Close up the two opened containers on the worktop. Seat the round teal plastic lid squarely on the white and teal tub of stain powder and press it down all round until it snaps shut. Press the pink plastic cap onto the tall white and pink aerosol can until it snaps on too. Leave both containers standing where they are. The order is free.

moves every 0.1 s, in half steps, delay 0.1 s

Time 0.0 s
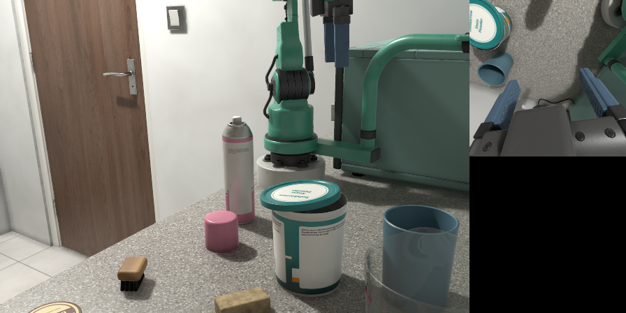C517 R537520430504600498503502600076

hold
R498502498500502500500
R491506498500506502500
R481512496503512504500
R472520494505520505500
R461528490508528507500
R452534488508532509500
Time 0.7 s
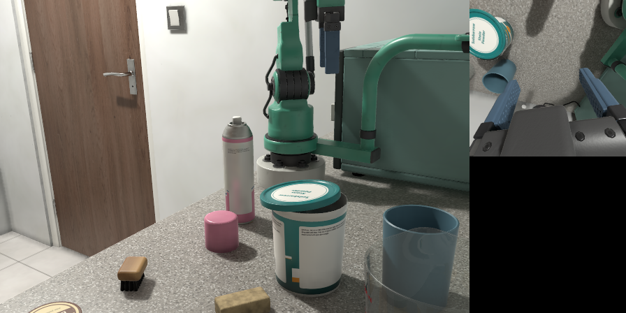C517 R532524429501600500514499599076

R446536487508536511500
R447536489508536511500
R448538488508536509500
R446538487508536511500
R446538487508536511500
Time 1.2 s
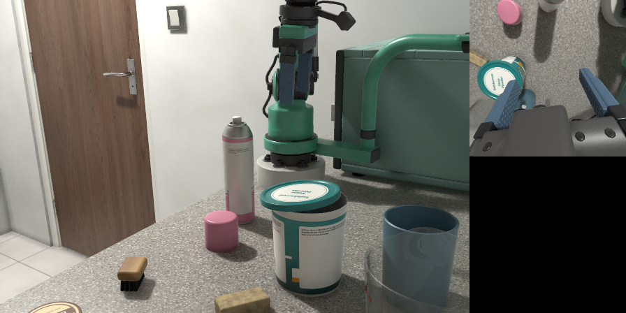C517 R518534426494599509546494589076

R448538488508536511500
R450540488508538511500
R455542489510538510500
R459544490510536508500
R461548490508536509500
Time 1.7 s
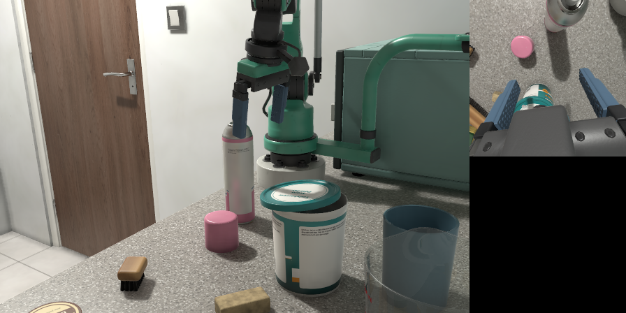C517 R505544423490597521574493567076

R463552491508536511500
R468554494508536511500
R472554496508536511500
R472558494508538511500
R476554495508534509500
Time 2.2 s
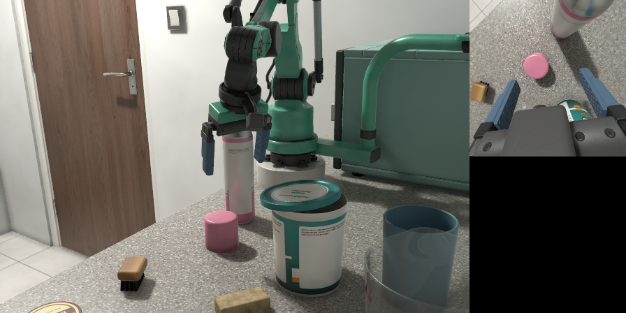C517 R496559421491594532592496538076

R481546496506528507500
R485532497505520505500
R489522496503514504500
R495512497
R498504500500502502500
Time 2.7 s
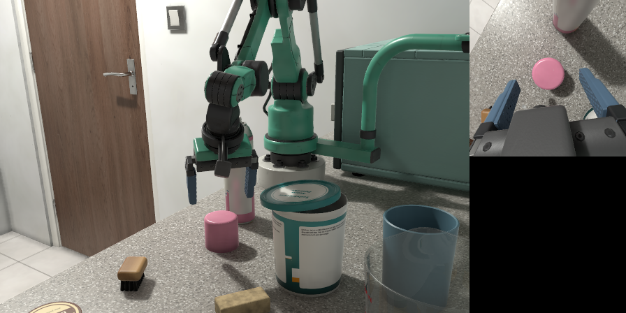C517 R492568420493592538598500518076

R500500500
hold
hold
R500504502
R498512502
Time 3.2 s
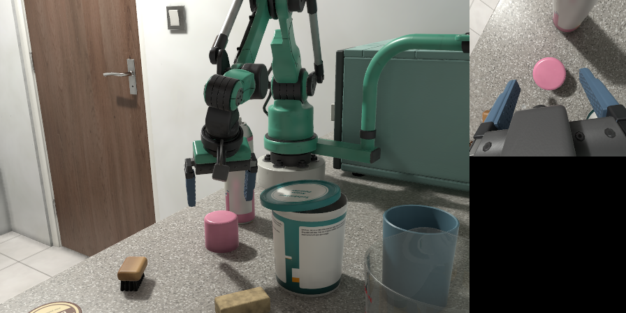C517 R492569420493592538598500518076

R499528504
R498546509
R498554511
R498550511
R500538508
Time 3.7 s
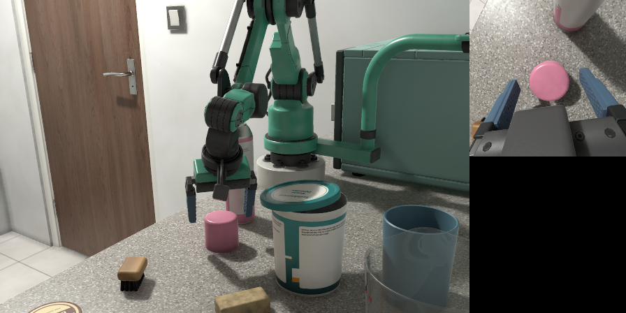C517 R491579422493592538598500518076

R499526504500500500473
R498514502
R500508502
hold
hold
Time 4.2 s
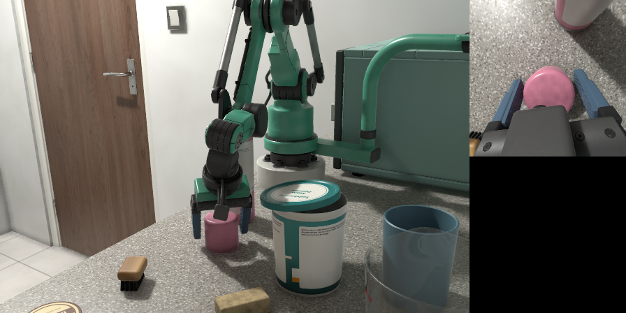C517 R491584423493592538598500518052

hold
hold
R500490500500500500497
R498478500500498500497
R496458503500492500500
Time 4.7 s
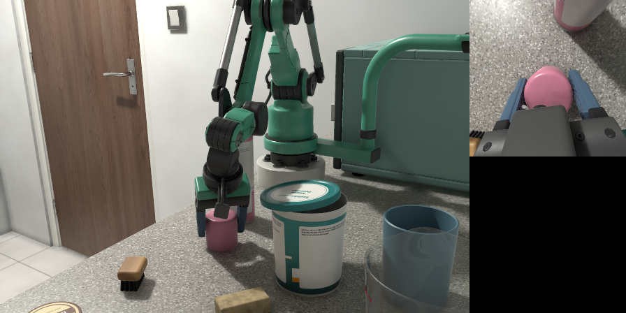C517 R491582423493592538598500519050

R493442506500486500497
R488440511500476500500
R482446514500466500497
R481450516500462500497
R481452514500462500497
